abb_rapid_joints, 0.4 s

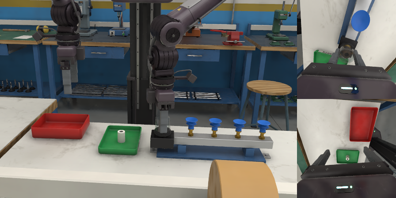R joints 87 46 -111 111 -69 -10 55, 406 -188 200, 0 0 -100, -99 -14 0, 110. L joints 76 21 -117 85 -57 -10 -103, 440 91 90, 0 0 -100, 97 23 0, 44. Torso joints 930. Base. Camera 1301 107 475, -94 -6 -33, -7 100 1
T_ROB_R: MoveAbsJ [87.1,46.1,-111.5,111.0,-68.5,-10.4,55.5], vmax, fine, tool0;
T_ROB_R: g_MoveTo 110.0;
T_ROB_L: MoveAbsJ [76.0,21.1,-117.1,84.5,-56.6,-10.3,-103.4], vmax, fine, tool0;
T_ROB_L: g_MoveTo 44.1;
Set_torso [929.7];
Set_base [0.0,0.0,0.0];

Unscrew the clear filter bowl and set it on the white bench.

T_ROB_R: MoveAbsJ [87.2,46.3,-111.4,111.5,-68.6,-10.6,55.8], vmax, fine, tool0;
T_ROB_L: MoveAbsJ [69.2,24.7,-107.0,84.6,-62.1,-16.7,-56.6], vmax, fine, tool0;
T_ROB_L: g_MoveTo 34.3;
Set_base [-0.1,0.2,0.0];
